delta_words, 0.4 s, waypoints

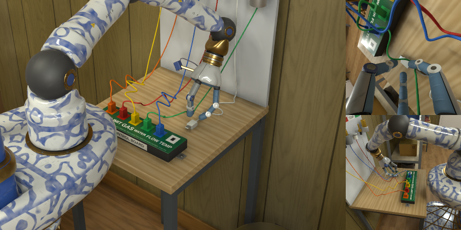R 62 932 1392, -32 85 -42, 51 53 68, 27, tips 0 -23 147, 16 11 145, -20 11 147. Camera 1717, 0 56 83, 100 0 0

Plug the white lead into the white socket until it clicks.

R left 3 down 2 tipaway 0 open 3t500499501i506500502m500500500
